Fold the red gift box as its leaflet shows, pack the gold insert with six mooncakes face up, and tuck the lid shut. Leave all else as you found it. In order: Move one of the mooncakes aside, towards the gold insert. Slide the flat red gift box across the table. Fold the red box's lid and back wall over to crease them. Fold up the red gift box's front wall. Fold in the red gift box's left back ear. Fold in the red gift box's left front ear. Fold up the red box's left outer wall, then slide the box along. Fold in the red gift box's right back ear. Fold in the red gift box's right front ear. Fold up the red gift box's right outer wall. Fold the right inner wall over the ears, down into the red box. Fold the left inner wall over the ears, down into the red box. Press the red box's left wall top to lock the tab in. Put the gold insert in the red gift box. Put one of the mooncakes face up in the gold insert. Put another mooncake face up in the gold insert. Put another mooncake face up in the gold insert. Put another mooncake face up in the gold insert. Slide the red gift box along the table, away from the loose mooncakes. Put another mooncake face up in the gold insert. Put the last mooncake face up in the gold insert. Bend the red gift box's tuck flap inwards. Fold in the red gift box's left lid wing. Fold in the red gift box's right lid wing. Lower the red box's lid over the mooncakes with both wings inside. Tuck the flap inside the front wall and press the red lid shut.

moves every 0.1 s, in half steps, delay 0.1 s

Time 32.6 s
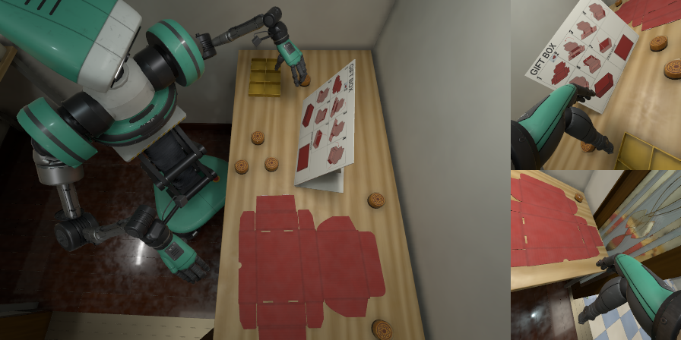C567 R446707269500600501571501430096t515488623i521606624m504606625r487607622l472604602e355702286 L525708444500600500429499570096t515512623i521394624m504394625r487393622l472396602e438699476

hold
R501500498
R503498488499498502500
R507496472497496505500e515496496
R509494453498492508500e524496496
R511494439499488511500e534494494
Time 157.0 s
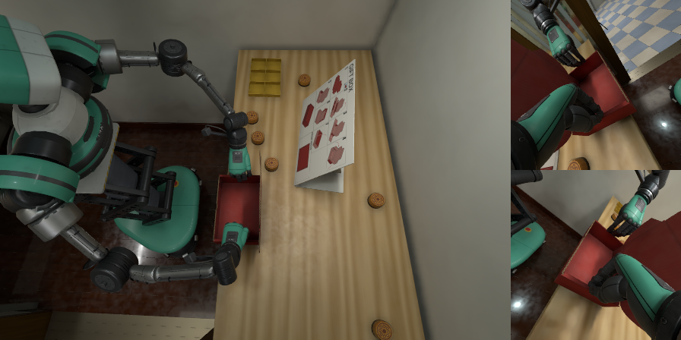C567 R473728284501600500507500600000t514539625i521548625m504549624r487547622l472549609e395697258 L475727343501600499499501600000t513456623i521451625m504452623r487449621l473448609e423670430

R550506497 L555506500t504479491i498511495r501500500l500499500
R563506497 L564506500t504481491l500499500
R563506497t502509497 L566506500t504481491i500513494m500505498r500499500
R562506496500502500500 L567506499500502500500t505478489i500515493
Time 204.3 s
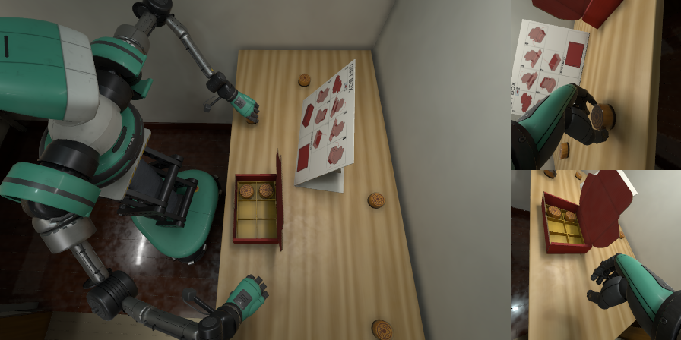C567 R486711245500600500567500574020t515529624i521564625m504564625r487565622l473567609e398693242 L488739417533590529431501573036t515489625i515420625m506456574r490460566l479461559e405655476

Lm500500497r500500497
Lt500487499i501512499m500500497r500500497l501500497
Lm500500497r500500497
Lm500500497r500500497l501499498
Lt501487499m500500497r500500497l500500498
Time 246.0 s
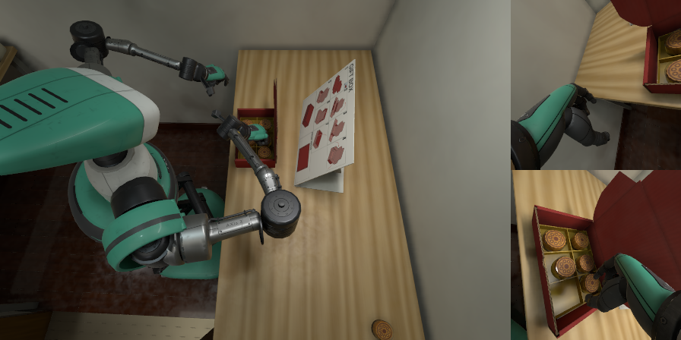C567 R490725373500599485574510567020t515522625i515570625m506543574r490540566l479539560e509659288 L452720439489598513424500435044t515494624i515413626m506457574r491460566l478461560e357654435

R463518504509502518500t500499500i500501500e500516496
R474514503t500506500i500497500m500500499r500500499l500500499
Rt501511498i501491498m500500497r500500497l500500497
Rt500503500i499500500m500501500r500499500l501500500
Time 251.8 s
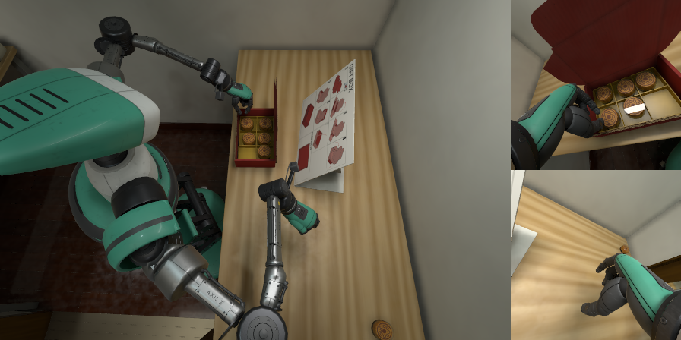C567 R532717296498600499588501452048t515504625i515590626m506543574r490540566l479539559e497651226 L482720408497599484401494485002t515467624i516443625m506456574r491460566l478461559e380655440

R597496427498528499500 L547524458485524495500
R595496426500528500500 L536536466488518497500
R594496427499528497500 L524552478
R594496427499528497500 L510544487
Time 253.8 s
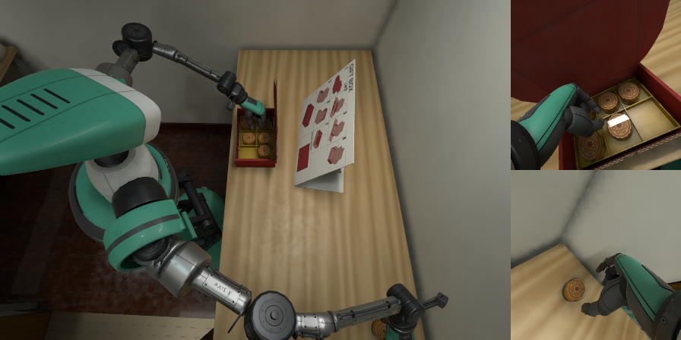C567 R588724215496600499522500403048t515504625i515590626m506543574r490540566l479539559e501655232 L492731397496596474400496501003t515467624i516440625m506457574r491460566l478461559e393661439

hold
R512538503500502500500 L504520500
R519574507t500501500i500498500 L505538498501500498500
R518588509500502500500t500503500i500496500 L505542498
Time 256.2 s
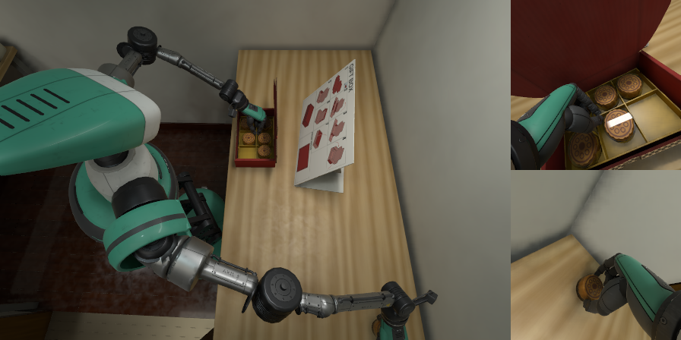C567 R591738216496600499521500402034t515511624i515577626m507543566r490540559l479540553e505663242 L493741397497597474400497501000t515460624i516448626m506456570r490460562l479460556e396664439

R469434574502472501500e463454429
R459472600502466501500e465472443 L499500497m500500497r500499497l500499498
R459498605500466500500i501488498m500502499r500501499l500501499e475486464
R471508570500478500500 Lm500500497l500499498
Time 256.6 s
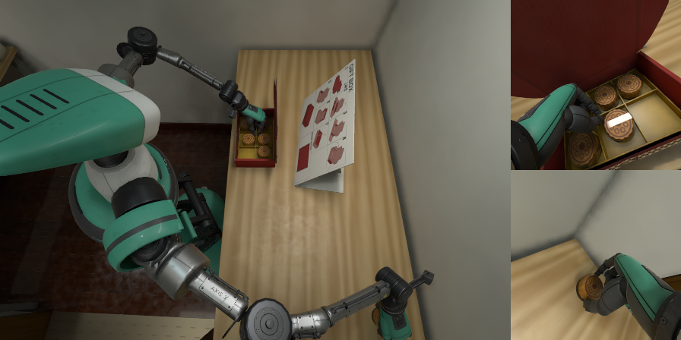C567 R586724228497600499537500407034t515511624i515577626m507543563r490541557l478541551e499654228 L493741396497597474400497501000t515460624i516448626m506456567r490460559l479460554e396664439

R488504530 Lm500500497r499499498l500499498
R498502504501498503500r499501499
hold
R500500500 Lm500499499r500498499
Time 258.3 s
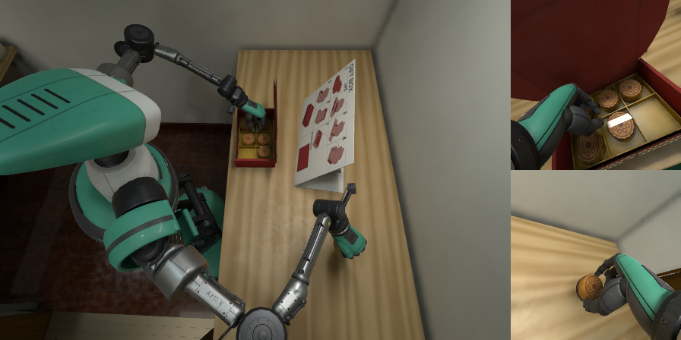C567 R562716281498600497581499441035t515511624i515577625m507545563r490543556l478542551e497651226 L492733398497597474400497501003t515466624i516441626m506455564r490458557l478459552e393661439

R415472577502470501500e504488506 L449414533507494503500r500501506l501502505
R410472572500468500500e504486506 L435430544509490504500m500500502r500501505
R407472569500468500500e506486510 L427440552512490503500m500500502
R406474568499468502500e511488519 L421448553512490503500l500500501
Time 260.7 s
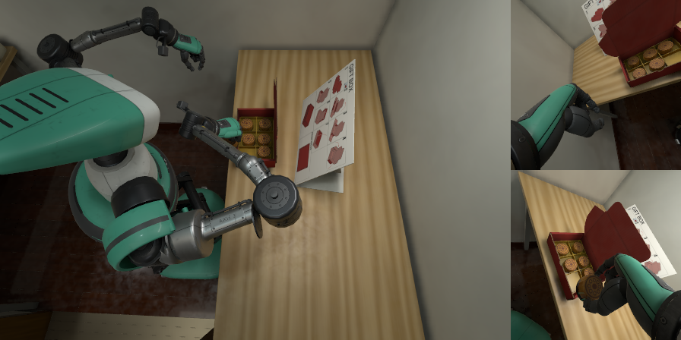C567 R472702366502600496578501563035t515511624i515577625m507545563r490543556l478542551e508638289 L437687437492600501404493474004t515467624i516439626m507456574r490460566l478461559e335655421

R555590533503474499500e509544482
R535564519
R517528506503494499500
hold
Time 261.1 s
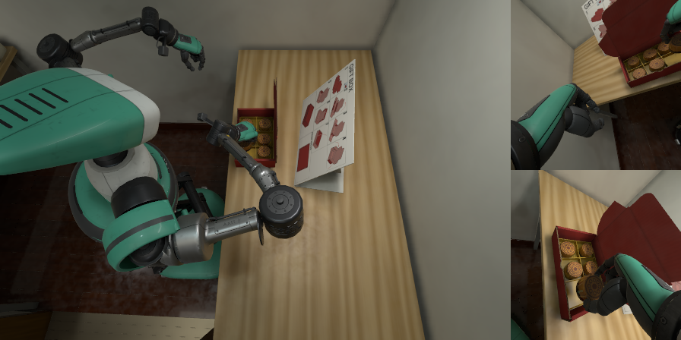C567 R482718373502600497566501575035t515511624i515577625m507545563r490543556l478542551e510646286 L437687437492600501404493474004t515467624i516439626m507456574r490460566l478461559e335655421

hold
hold
hold
R502532501
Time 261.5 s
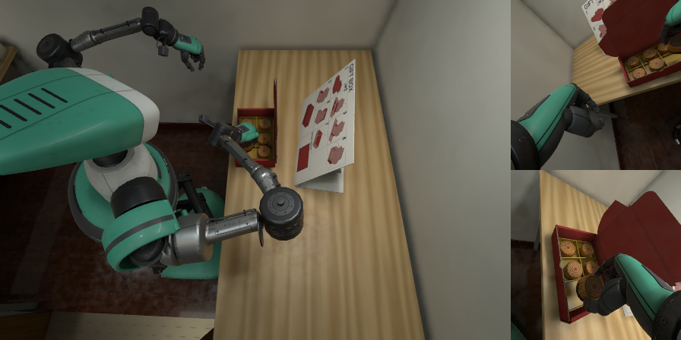C567 R482719373502600498566500575035t515511624i515577625m507545563r490543556l478542551e510647285 L437687436492600501404493474004t515467624i516439626m507456574r490460566l478461559e335655421

R502566501
R501586498498500499500e499544517
R501580498e496538518
R500560500
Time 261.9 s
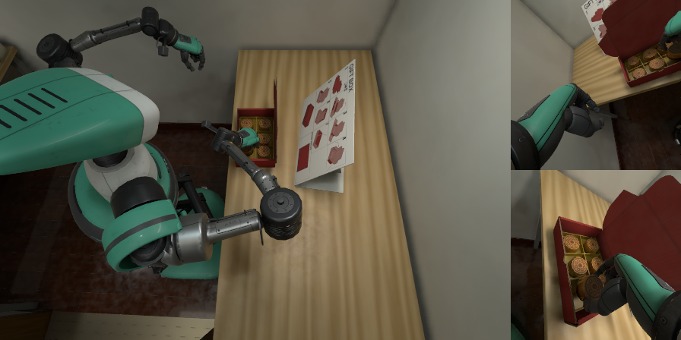C567 R483730373502600498566500575035t515511624i515577625m507545563r490543556l478542551e510652287 L437687437492600501404493474004t515467624i516439626m507456574r490460566l478461559e335655421

R500538500500500500500t500510500i501491499
R498518499t500503500i500497500
Rt500499500i500501500
Rt500499500i500501500
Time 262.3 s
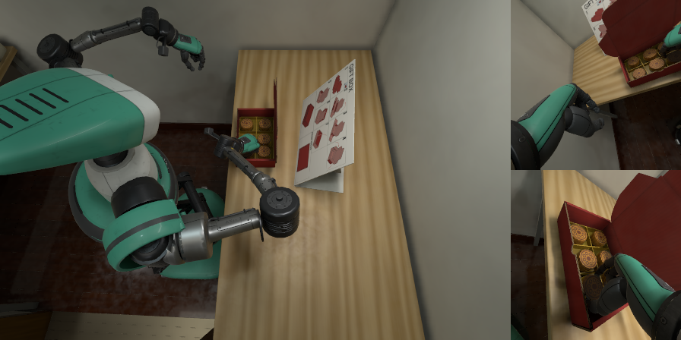C567 R483739373503600497566500575036t515510625i515577626m507545563r490543556l478542551e509657289 L437687437492600501404493474004t515467624i516439626m507456574r490460566l478461559e335655421

Rt500498500i500502500
Rt500498500i500502500
Rt500496500i500504500
Rt500498500i500505500m500499502r500499501l500499501
Rt500501500
Ri500505500
Rr500500501
Ri500505500
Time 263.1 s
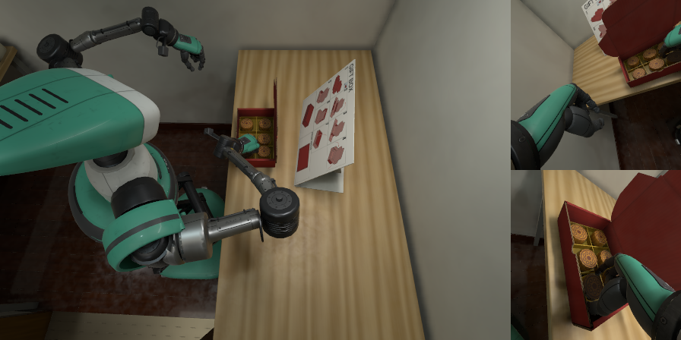C567 R482739373503600497566500575041t515508624i515582626m507544565r490542557l478541552e509657289 L437687436492600501404493474004t515467624i516439626m507456574r490460566l478461559e335655421

R502492501
R501458503i501505500
R498420504e505454489
R491400514503494499500i500501500m500500503r500500502l501500501e502444492
R484408525508488497500i499498500m500499506r500499504l501500503e497452501
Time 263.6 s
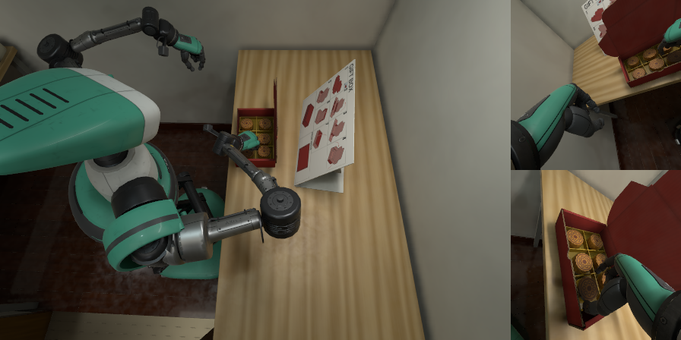C567 R483731373503600497566500575043t515508624i515587626m507544565r490542557l478541552e510653288 L437687437492600501404493474004t515467624i516439626m507456574r490460566l478461559e335655421

R471438552512480494500m500499507l501499503e493476523
R458476575514476493500t500501500i500498500m500500506l501497504e488500549
R452498592514474493500r500500502l501498503e480514566
R451504594516472494500r500500502l501499503e476518564
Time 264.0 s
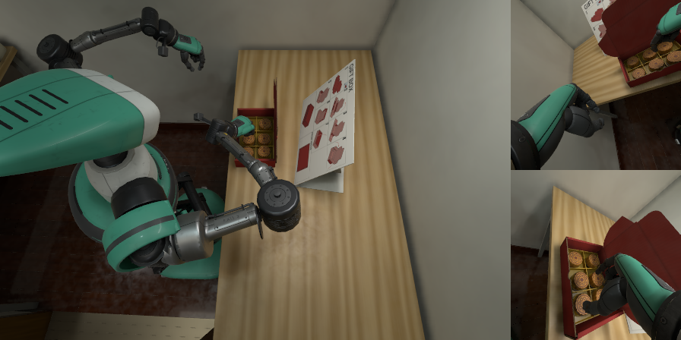C567 R477718382506600505556493582041t515508624i515585626m507543572r490541561l479540555e508647292 L437687436492600501404493474004t515467624i516439626m507456574r490460566l478461559e335655421

R449506593516472494500m500500501r500500502e472520564
R453508584516474494500r500500502e473522556
R469504556511484496500r500500502l500500501
Rr500500502
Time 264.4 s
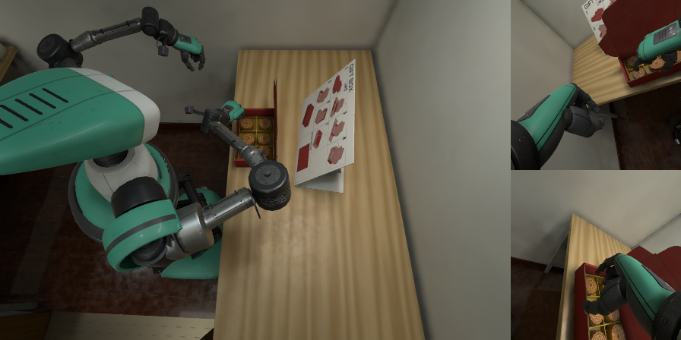C567 R468719401508598516540482590041t515509624i515585626m507544574r490541564l479538558e503651305 L437687437492600501404493474004t515467624i516439626m507456574r490460566l478461559e335655421

R498500504l500501501
hold
hold
hold
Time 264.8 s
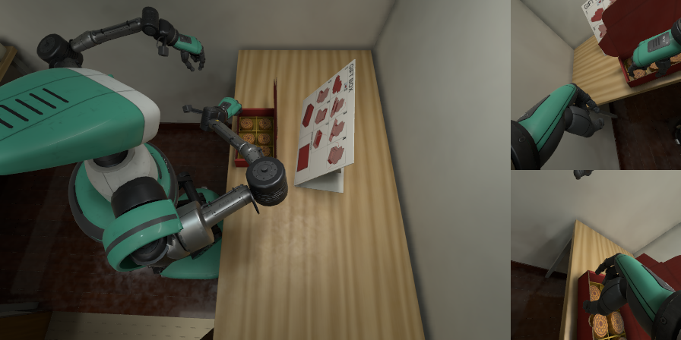C567 R466720404508598518538480591040t515509624i515585626m507544574r490541566l479539559e502652307 L437687436492600501404493474004t515467624i516439626m507456574r490460566l478461559e335655421

L500498500502502501500
L505496498505504503500
L511494496508508506500
L514492493512512508500e521482517
L519490493514516509500e524478520
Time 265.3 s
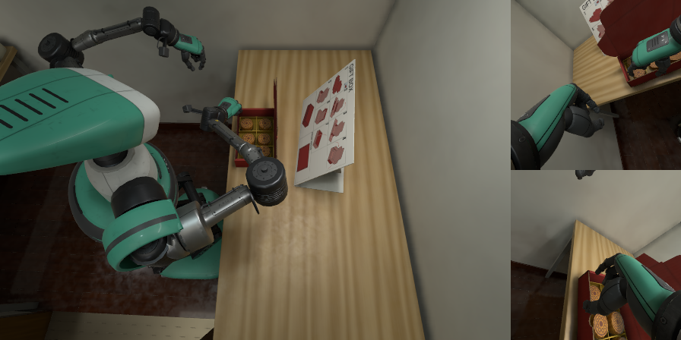C567 R466720404508598518538480590040t515509624i515585626m507544574r490541566l479539559e502652307 L438687436491599504403492476004t515467624i516439626m507456574r490460566l478461559e337654422

L525490490516518508500e529480523
L532488484518522509500e538480527
L537488478520526509500e545484530
L543488470521530508500e552490531
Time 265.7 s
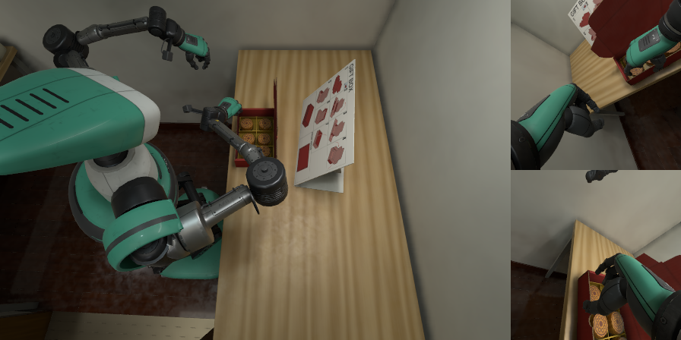C567 R466720404508598518538480590040t515509624i515585626m507544574r490541566l479539559e502652307 L442685435486598516402488487004t515467624i516439626m507456574r490460566l478461559e342650427

L550488464520532505500e561500531
L554490457516534503500
L556492451513536502500
Re499500502 L556492447512536499500e569530526
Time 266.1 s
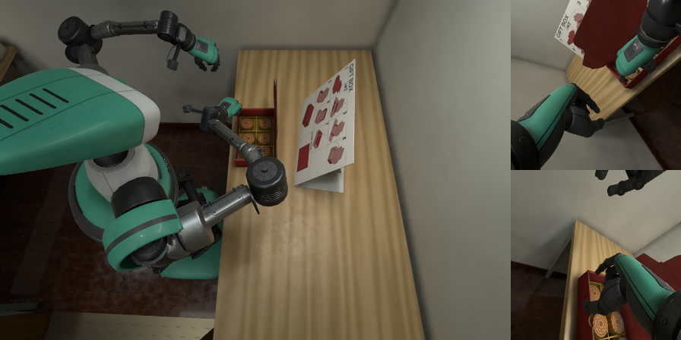C567 R466720404508598518538480590040t515509624i515585626m507544574r490541566l479539559e502652307 L452682429487594532401484507004t515467624i516439626m507456574r490460566l478461559e354650433

L553492443509534495500e571546523
L550494442502532490500e568564515
L547490447497528488500e563574508
L538492456493522486500e552582498
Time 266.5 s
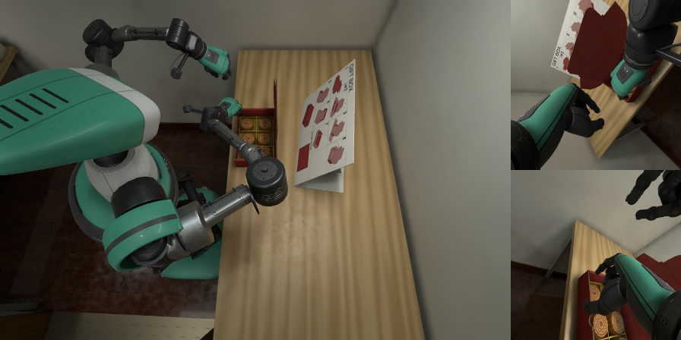C567 R466720404508598518538480590040t515509624i515585626m507544574r490541566l479539559e502652307 L463681418498592539405486529004t515467624i516439626m507456574r490460566l478461559e368658438

L529492467492516485500e545590488
L518498480488510483500e534598476
L508502497485502484500e520600467
R500500500 L498510514482496487500e507600457
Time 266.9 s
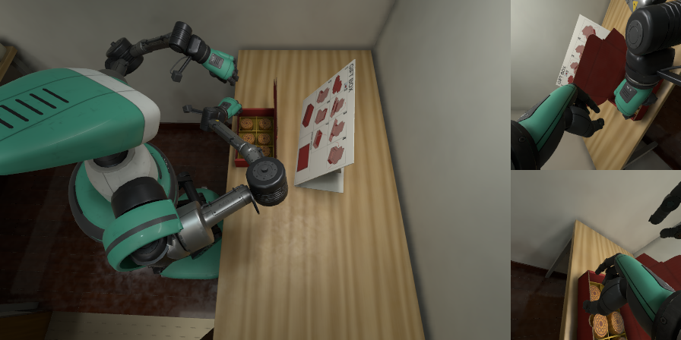C567 R466720404508598518538480590040t515509624i515585626m507544574r490541566l479539559e502652307 L470680411512594533409497541004t515467624i516439626m507456574r490460566l478461559e377675436

L488518530481488489500e496598447
L476530542479482492500e485594438
L463540551480478495500e476586433
L450548558480474499500e469576430
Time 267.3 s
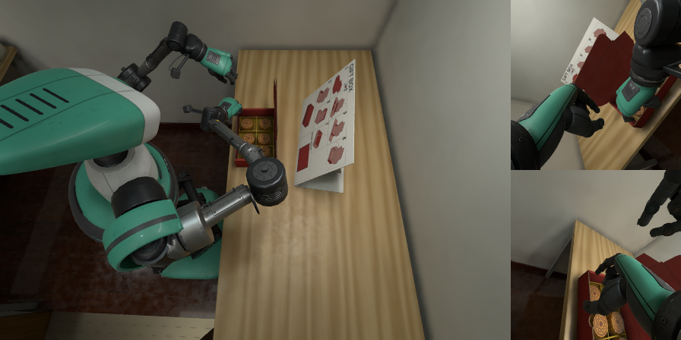C567 R466720404508598518538480590040t515509624i515585626m507544574r490541566l479539559e502652307 L468684416518596521406510534004t515467624i516439626m507456574r490460566l478461559e377695426

L439558559483472503500e464564427
L430562558484470506500e459554427
L424564552485470508500e457542428
L421564544486472511500e458532434
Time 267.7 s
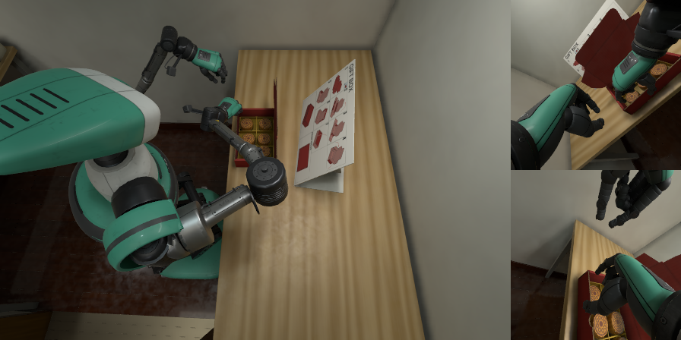C567 R466720404508598518538480590040t515509624i515585626m507544574r490541566l479539559e502652307 L456695427515598511402513514004t515467624i516439626m507456574r490460566l478461559e370709411

L422560538490474513500e461524437
L425554531491476514500e466518446
L432544523492478512500e470512455
L441536516493482510500e473508463
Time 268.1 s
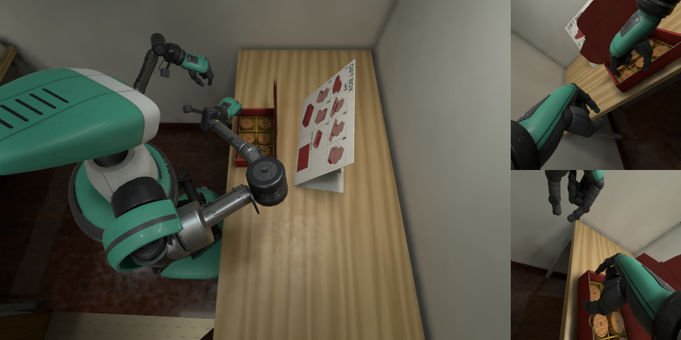C567 R466720404508598518538480590040t515509624i515585626m507544574r490541566l479539559e502652307 L440707435506600504400506495004t515467624i516439626m507456574r490460566l478461559e362715398

L455526510496488509500e480504473
L471516506497492505500
L486508502
hold
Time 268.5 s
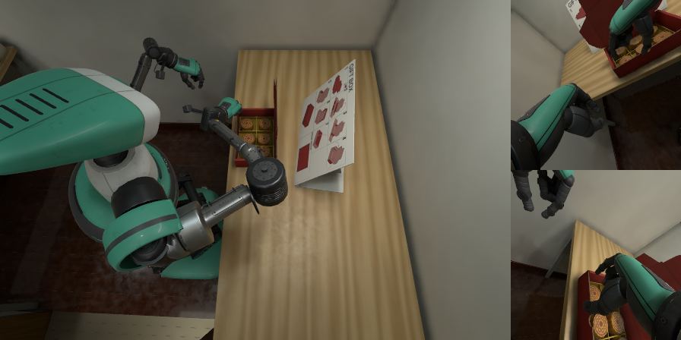C567 R466720404508598518538480590040t515509624i515585626m507544574r490541566l479539559e502652307 L430713437501600500401501485004t515467624i516439626m507456574r490460566l478461559e358716391

hold
hold
R497500501503500499500t500494500i500506500
hold
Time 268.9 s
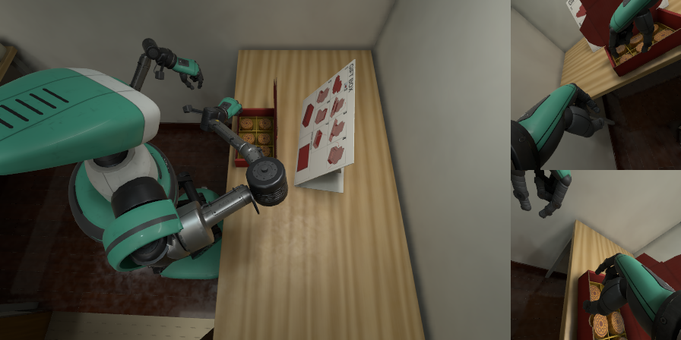C567 R466720404508598518538480590041t515509624i515585626m507544574r490541566l479539559e502652307 L430714437500600500401500484004t515467624i516439626m507456574r490460566l478461559e357716391

R496502500i500504500
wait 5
R501498498
hold
R500498500
hold
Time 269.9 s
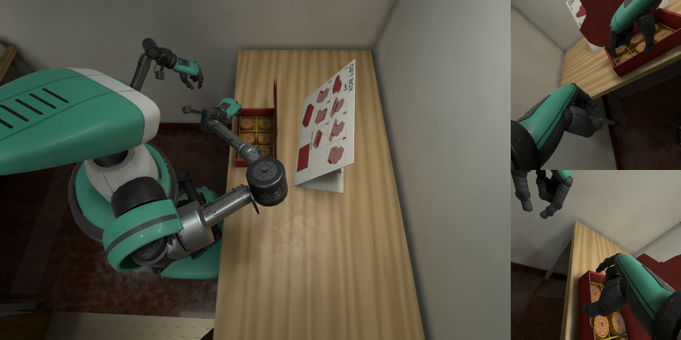C567 R466720404508598519538479590049t515503624i515590626m507544574r490541566l479539559e502652307 L430714437500600500401500484004t515467624i516439626m507456574r490460566l478461559e357716391

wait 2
B499501498
B496505491
B491511481
B487518469
L495500502500500500500 B482523459
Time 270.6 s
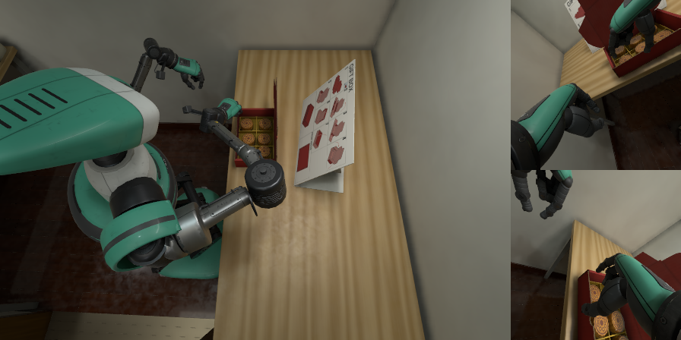C567 R466720404508598519540479589049t515503624i515590626m507544574r490541566l479539559e500652305 L431714437500600500401500487004t515467624i516439626m507456574r490460566l478461559e357716393

B479528450
B476533443
B474537436
B472540431
